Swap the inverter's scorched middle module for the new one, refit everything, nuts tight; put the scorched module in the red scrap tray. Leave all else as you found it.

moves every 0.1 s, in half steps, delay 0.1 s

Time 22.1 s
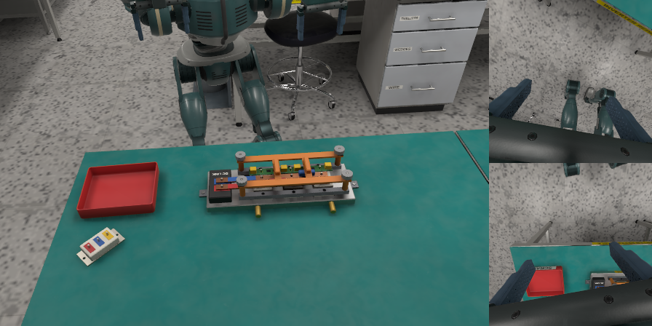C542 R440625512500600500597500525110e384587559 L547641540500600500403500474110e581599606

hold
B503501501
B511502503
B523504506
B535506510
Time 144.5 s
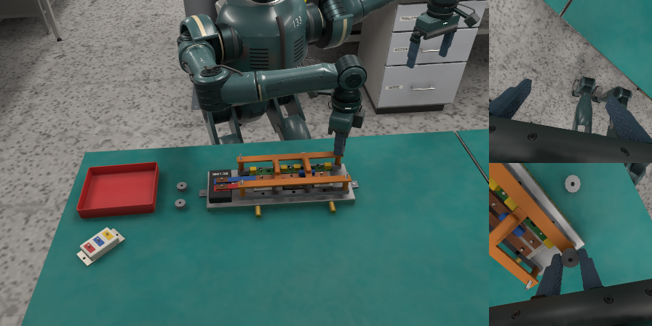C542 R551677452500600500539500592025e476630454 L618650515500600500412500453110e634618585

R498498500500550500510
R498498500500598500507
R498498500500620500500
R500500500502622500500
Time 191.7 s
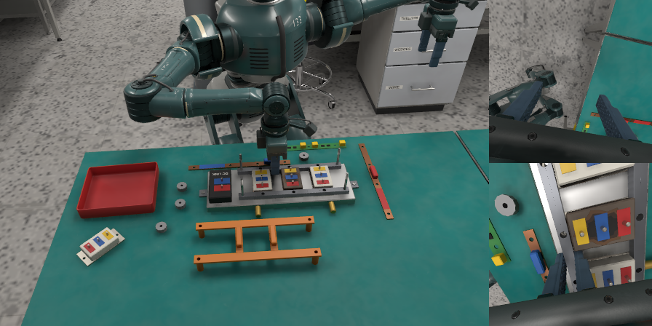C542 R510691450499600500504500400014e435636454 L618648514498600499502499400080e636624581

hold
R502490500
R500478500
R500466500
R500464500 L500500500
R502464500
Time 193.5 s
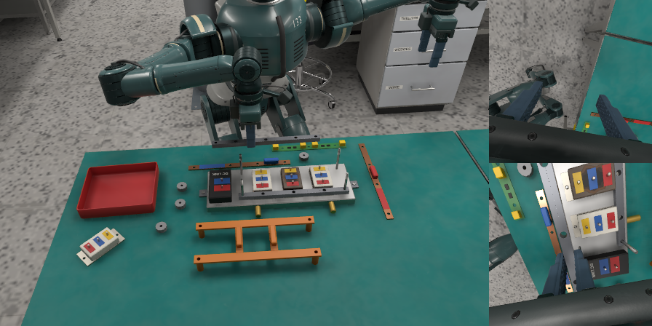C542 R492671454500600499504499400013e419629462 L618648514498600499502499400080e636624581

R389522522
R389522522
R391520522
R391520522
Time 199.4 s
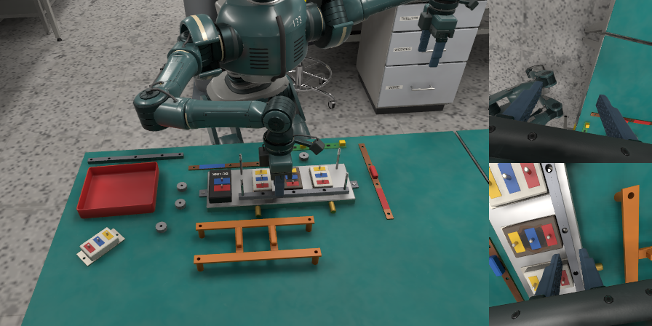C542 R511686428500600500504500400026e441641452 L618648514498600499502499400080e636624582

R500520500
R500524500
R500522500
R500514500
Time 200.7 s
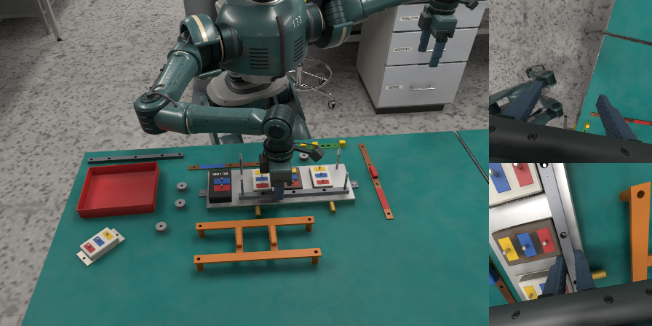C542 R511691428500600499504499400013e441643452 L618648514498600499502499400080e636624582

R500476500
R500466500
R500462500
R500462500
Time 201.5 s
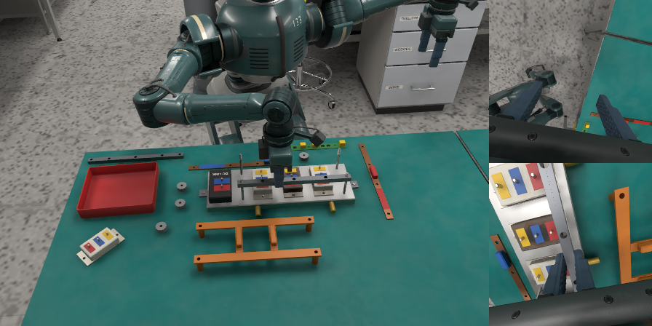C542 R511680428500600500504500400013e441639452 L618648514498600499502499400080e636624582

R498464498
R488460491500506498500
R471460482500516500500e482472507
R444474463500534500500e463470512
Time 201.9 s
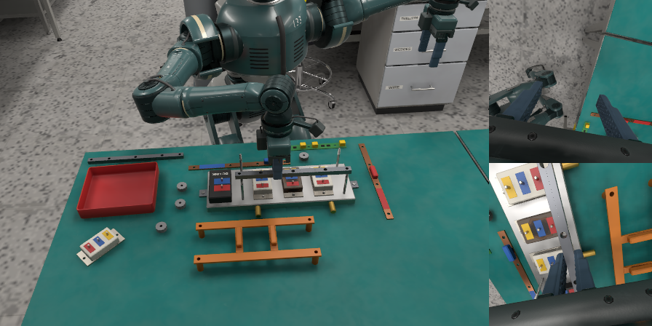C542 R509672427500600500501500400013e442636452 L618648514498600499502499400080e636624582

R421492446500552500500e449486515
R407510437500568498500e445504515
R405520437500576498500e451510513
R405524439500582500500
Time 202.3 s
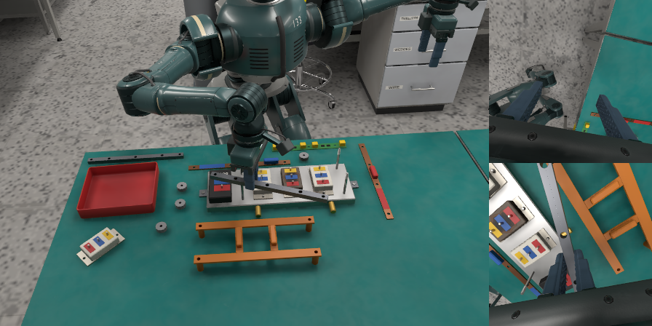C542 R493672416500600500461500408013e433633455 L618648514498600499502499400080e636624582

R405526439500584500500
R407526439500584500500
R409526437500582498500
R411534439498576500500
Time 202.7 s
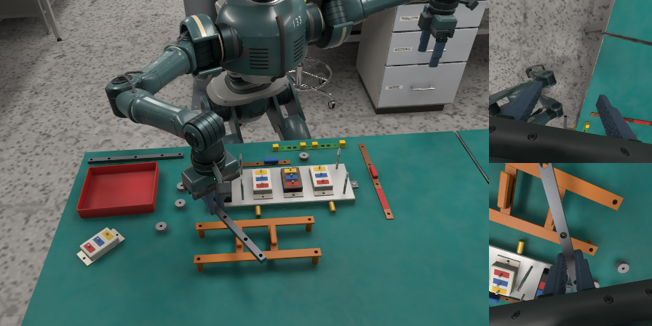C542 R473678403500600501415500447013e425635458 L618648514498600499502499400080e636624582

R415544444498568500500
R430558454500554500500
R452568467500538500500
R477562483498518500500
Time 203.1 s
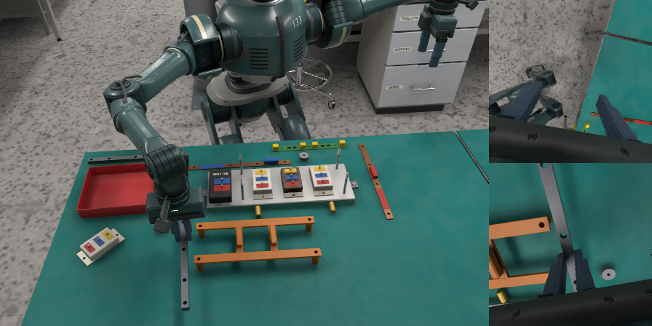C542 R456688392501600501400501491013e422639459 L618648514498600499502499400080e636624582

R492546494498506500500
R500526500
R502516502
R502506500
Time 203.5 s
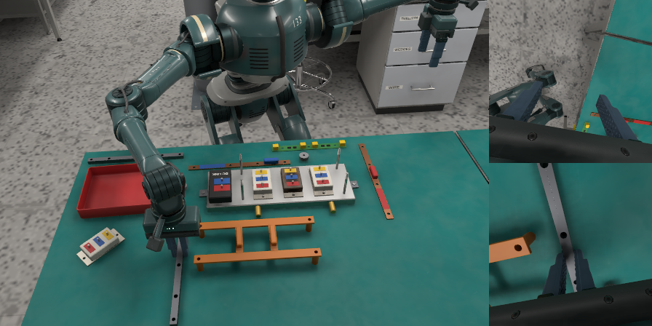C542 R454697391500600500400500496013e422643459 L618648514498600499502499400080e636624582

hold
hold
hold
R500504500500498502513
hold
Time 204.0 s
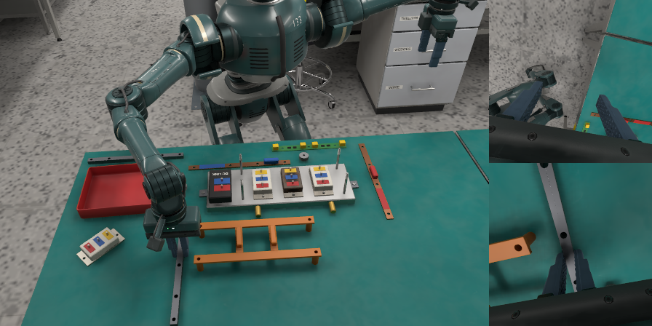C542 R454697391500600500400500496014e422643459 L618648514498600499502499400080e636624582

R502502500500500500500
hold
hold
hold
R500482500
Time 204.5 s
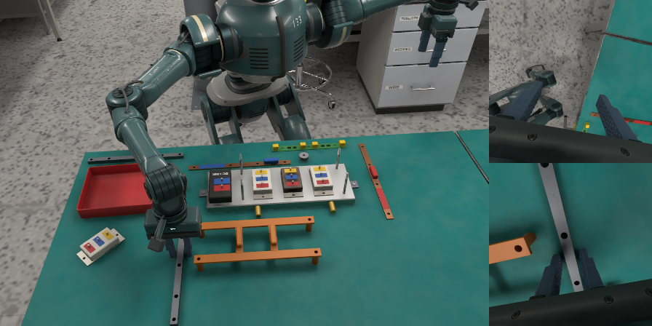C542 R455698391500600500400500496026e422643459 L618648514498600499502499400080e636624582

R502462502
R512440509
R525432519
R548434537
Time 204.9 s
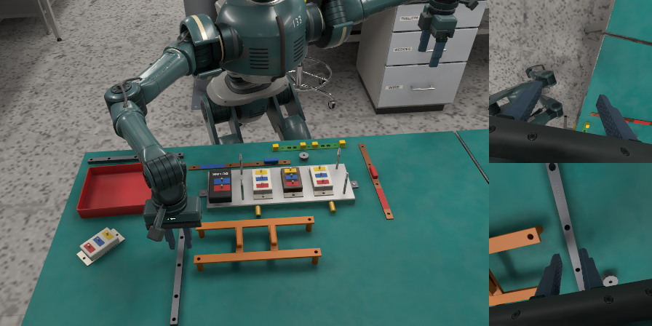C542 R456689392500600500400500496026e422641459 L618648514498600499502499400080e636624582

R567446552500500500531e500474500
R581460562
R585470564
R587476565502498500500
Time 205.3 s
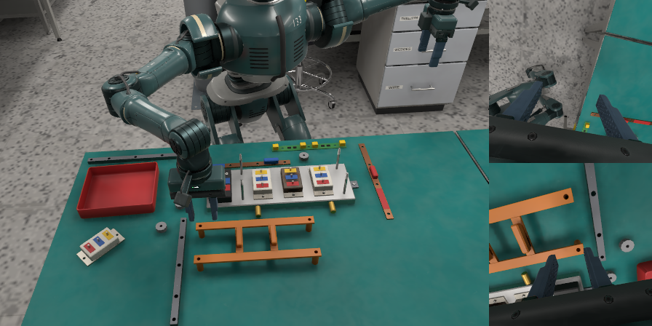C542 R468679401500600499400500496039e422636459 L618648514498600499502499400080e636623582

R587476565
R587476565
R585478564
R587478565
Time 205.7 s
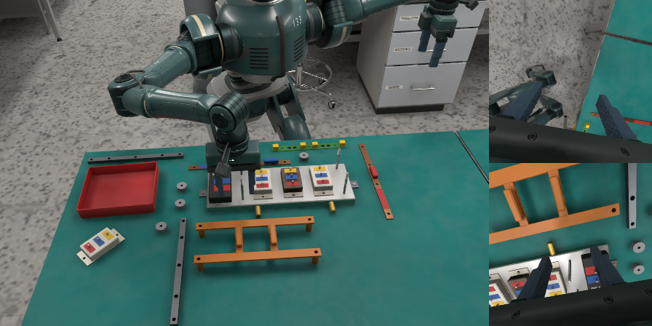C542 R489673416500600500400500495057e427634457 L618648514498600499502499400080e636623582

R587478565
R587480565e555478487
R585488564
R579502560
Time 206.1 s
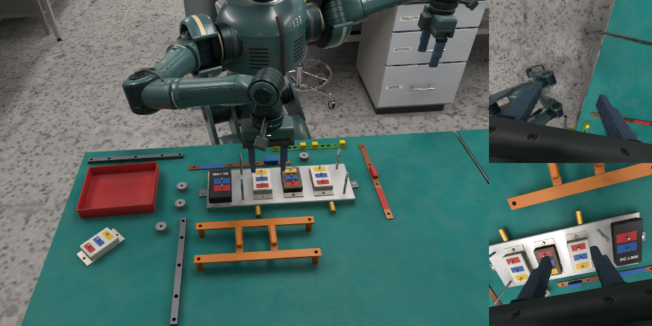C542 R505670428500600500400500496057e437631454 L618648514498600499502499400080e636623582

R569520554
R546546536
R523564517
R508562504
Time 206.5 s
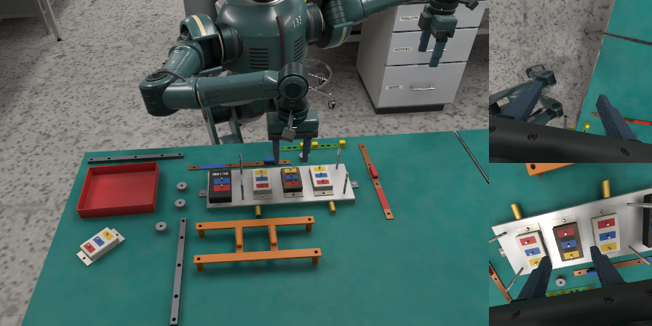C542 R519675439500600500400500496057e446631452 L618648514498600499502499400080e636624582

R502546500
R500524500
R500508500
hold
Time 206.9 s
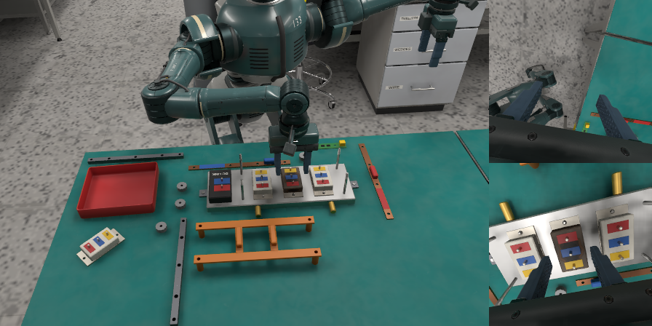C542 R520683440500600500400500495057e446636452 L618648514498600499502499400080e636624582

hold
R500508500
R498518500
R498528500
R500532498
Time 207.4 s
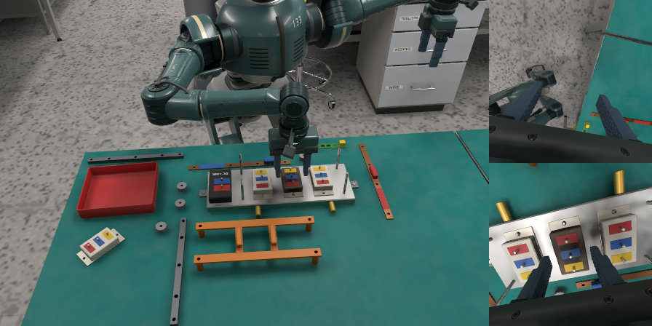C542 R520686440500600500400500495057e446637452 L618648514498600499502499400080e636624582

R500528500
R500522500
hold
hold
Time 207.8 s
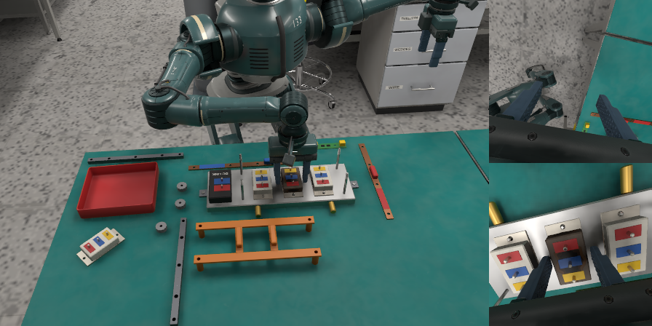C542 R520691440500600500400500495057e446639451 L618648514498600499502499400080e636624582

R500500500
R500500500500502500478
hold
hold
hold
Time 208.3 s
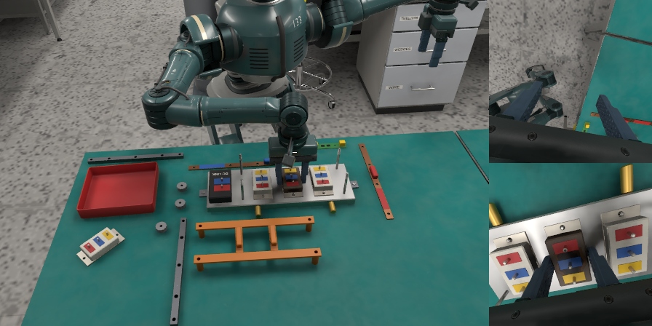C542 R520691439500600500400500496047e446640451 L618648514498600499502499400080e636624582

hold
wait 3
R500492500
R500480500
R500462500
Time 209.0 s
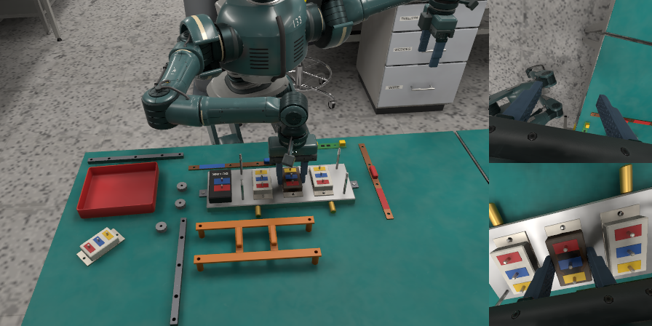C542 R520691440500600500400500496046e446640451 L618648514498600499502499400080e636624582

R500450500
R496432500
R488422501
R460430502
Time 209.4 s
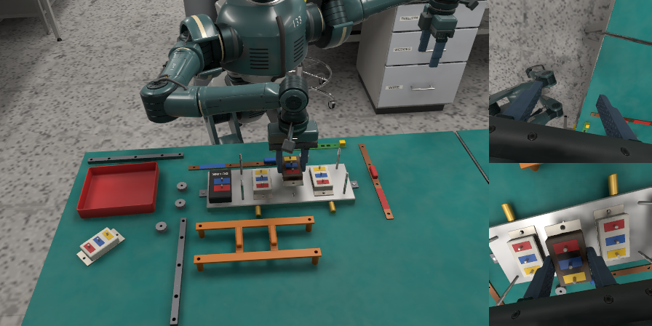C542 R519679439500600500400500496046e446635452 L618648514498600499502499400080e636624582

R432448500500498502500
R408470497
R396484499
R390494500
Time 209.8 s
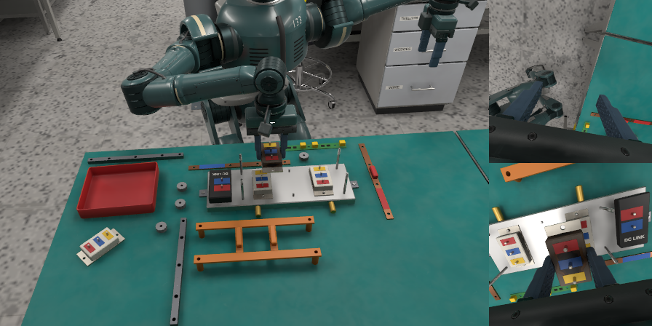C542 R504670439499600500400499495046e436631454 L618648514498600499502499400080e636624582

R392498500e402510543
R392502500502498500500e411508547
R392502500
R392502500500498500500
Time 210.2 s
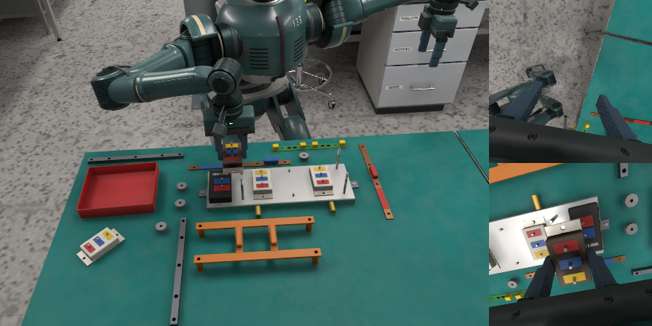C542 R481669439500600500400500495046e416633463 L618648514498600499502499400080e636624582

R392502498
R390502498
R392502498
R392502500500498500500
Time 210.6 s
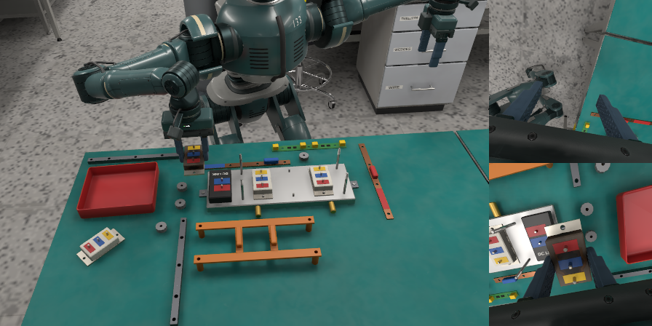C542 R458670439500600500400500494046e399637476 L618648514498600499502499400080e636624582

R392502498
R390502498
R392502500
R394508501
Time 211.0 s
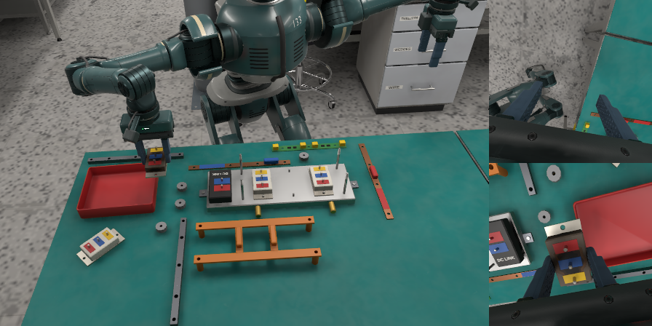C542 R435671439500600500400500493046e389640490 L618648514498600499502499400080e636624582

R396516499500498502500
R408532499
R428546498e486514543 Le500500500
R458548500
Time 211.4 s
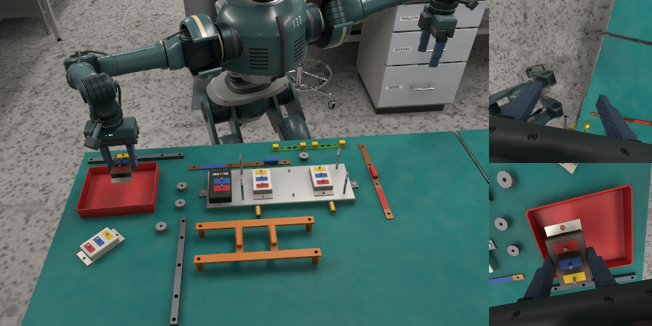C542 R415676440500600501400500492046e383642502 L618648514498600499502499400080e636624582

R484540499
R498522500
R500508500
hold
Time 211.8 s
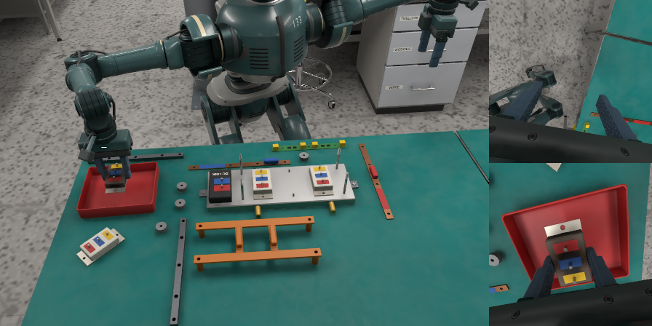C542 R411683439499600500400500492046e382644506 L618648514498600499502499400080e636624582

hold
R500510502
R500524504
R498542506
R498552504
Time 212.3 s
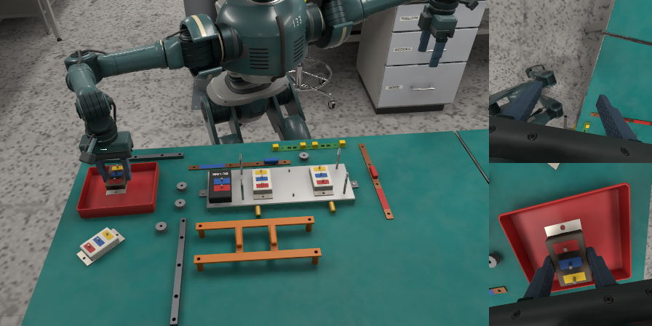C542 R411685440500600500400500492046e382644507 L618648514498600499502499400080e636624582

R498544502
R500526500
R500514500
R500512500
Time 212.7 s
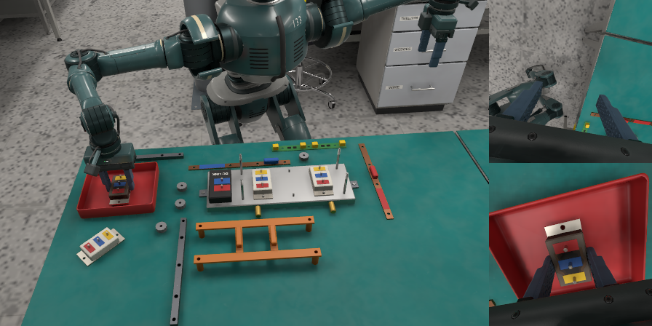C542 R410694440500600500400500492046e381644509 L618648514498600499502499400080e636624582

hold
R500506500
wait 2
R500502502
R500500502500500500512
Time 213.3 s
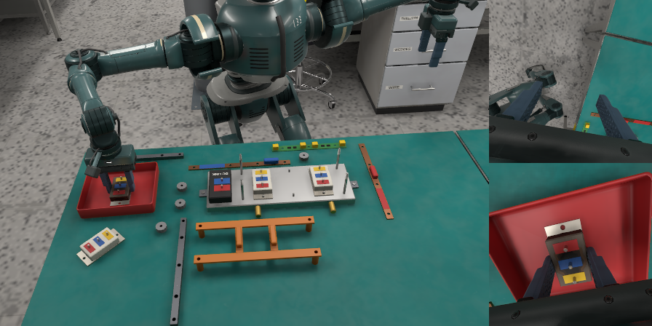C542 R410695440500600500400500492046e381644509 L618648514498600499502499400080e636624582

hold
R500498500
hold
hold
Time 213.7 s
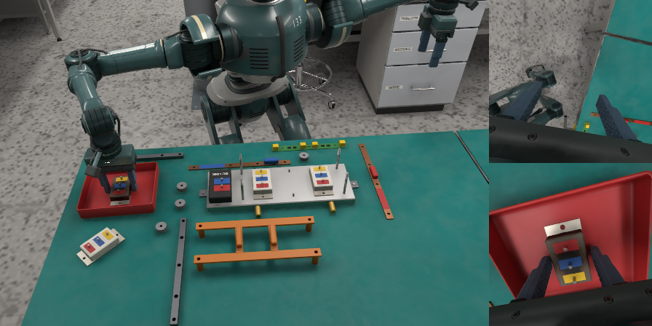C542 R410695440500600500400500492058e381644509 L618648514498600499502499400080e636624582

hold
R500484500
R500468498
R500454494500502500500
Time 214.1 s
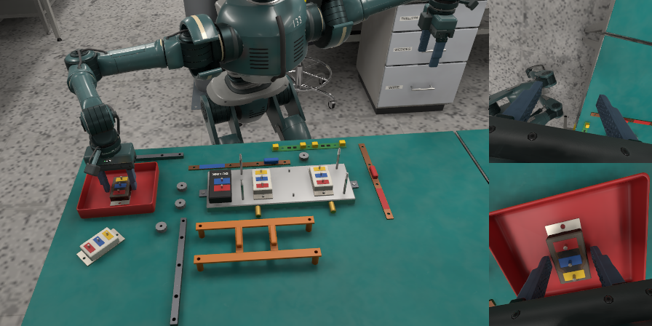C542 R410693440500600500400500492058e381644509 L618648514498600499502499400080e636624582

R499448482500508500500
R496452454500522500500
R496464426500538500500
R497478408500552500500
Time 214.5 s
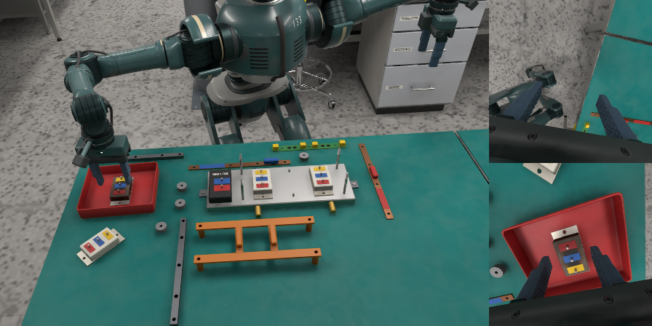C542 R410683434500600500400500503058e383643504 L618648514498600499502499400080e636624582

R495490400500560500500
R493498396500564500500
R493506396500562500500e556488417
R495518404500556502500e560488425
